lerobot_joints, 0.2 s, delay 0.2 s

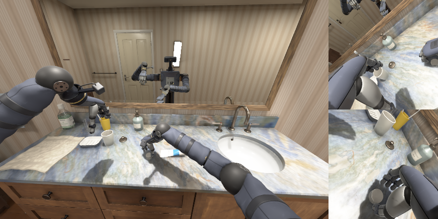R joints 70 2 -66 66 57 -65 8, 619 121 942, 0 0 -100, 64 77 0, 48, tips 15 16 124, 21 79 125, 4 80 125, -12 79 122, -28 81 109. L joints 93 59 -57 106 75 -98 41, 535 296 1187, 0 0 -100, -100 0 0, 96, tips 15 12 123, 21 -106 124, 4 -106 125, -13 -107 122, -28 -104 102. Torso joints 686. Camera 143 5 1431, 91 5 -41, 5 -100 0
{"right_j1.pos": 70.5, "right_j2.pos": 1.6, "right_j3.pos": -66.1, "right_j4.pos": 66.1, "right_j5.pos": 57.5, "right_j6.pos": -65.4, "right_j7.pos": 7.9, "right_grip.pos": 50, "right_thumb_x.pos": 15.1, "right_thumb_y.pos": 16.1, "right_thumb_z.pos": 124.3, "right_index_x.pos": 21.0, "right_index_y.pos": 78.9, "right_index_z.pos": 125.4, "right_middle_x.pos": 4.0, "right_middle_y.pos": 79.9, "right_middle_z.pos": 125.2, "right_ring_x.pos": -12.4, "right_ring_y.pos": 78.5, "right_ring_z.pos": 121.8, "right_little_x.pos": -27.5, "right_little_y.pos": 80.5, "right_little_z.pos": 109.1, "left_j1.pos": 93.0, "left_j2.pos": 58.7, "left_j3.pos": -56.8, "left_j4.pos": 105.6, "left_j5.pos": 74.5, "left_j6.pos": -97.6, "left_j7.pos": 40.9, "left_grip.pos": 100, "left_thumb_x.pos": 15.1, "left_thumb_y.pos": 12.0, "left_thumb_z.pos": 123.1, "left_index_x.pos": 21.1, "left_index_y.pos": -105.7, "left_index_z.pos": 124.2, "left_middle_x.pos": 4.0, "left_middle_y.pos": -106.2, "left_middle_z.pos": 125.3, "left_ring_x.pos": -12.5, "left_ring_y.pos": -106.9, "left_ring_z.pos": 121.5, "left_little_x.pos": -28.1, "left_little_y.pos": -104.4, "left_little_z.pos": 102.2, "t1.pos": 685.5}

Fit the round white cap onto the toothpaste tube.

{"right_j1.pos": 69.1, "right_j2.pos": 1.7, "right_j3.pos": -68.0, "right_j4.pos": 64.8, "right_j5.pos": 57.3, "right_j6.pos": -62.3, "right_j7.pos": 7.5, "right_grip.pos": 37, "right_thumb_x.pos": 15.2, "right_thumb_y.pos": 22.3, "right_thumb_z.pos": 124.3, "right_index_x.pos": 21.0, "right_index_y.pos": 71.2, "right_index_z.pos": 125.4, "right_middle_x.pos": 4.1, "right_middle_y.pos": 71.6, "right_middle_z.pos": 125.2, "right_ring_x.pos": -12.4, "right_ring_y.pos": 70.8, "right_ring_z.pos": 121.8, "right_little_x.pos": -27.6, "right_little_y.pos": 72.6, "right_little_z.pos": 109.1, "left_j1.pos": 93.0, "left_j2.pos": 58.7, "left_j3.pos": -56.8, "left_j4.pos": 105.6, "left_j5.pos": 74.5, "left_j6.pos": -97.5, "left_j7.pos": 40.9, "left_grip.pos": 100, "left_thumb_x.pos": 15.1, "left_thumb_y.pos": 12.0, "left_thumb_z.pos": 123.1, "left_index_x.pos": 21.1, "left_index_y.pos": -105.7, "left_index_z.pos": 124.2, "left_middle_x.pos": 4.0, "left_middle_y.pos": -106.2, "left_middle_z.pos": 125.3, "left_ring_x.pos": -12.5, "left_ring_y.pos": -106.9, "left_ring_z.pos": 121.5, "left_little_x.pos": -28.1, "left_little_y.pos": -104.4, "left_little_z.pos": 102.2, "t1.pos": 685.6}
